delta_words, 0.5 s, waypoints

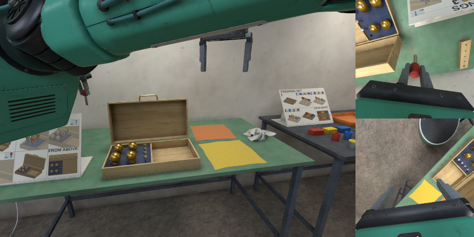R 130 17 527, 0 100 0, -87 0 50, 110. L -490 142 927, 5 98 21, -97 0 24, 25. Base. Camera 494, -1 30 95, 100 2 0

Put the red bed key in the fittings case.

R right 1 L right 186 down 31 near 80 tipaway 0 close 7 B500500500
